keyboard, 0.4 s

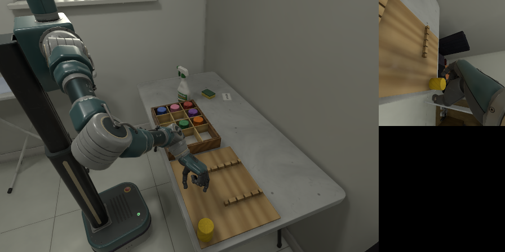R 20 674 461, -8 89 -45, 98 -2 -20, 39, tips 15 10 124, 15 84 126, 6 44 74, -9 40 66, -21 39 59. Base. Camera 815, 0 63 78, 100 0 0

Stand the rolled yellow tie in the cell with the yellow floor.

> d24 f9 s73 e9 x1
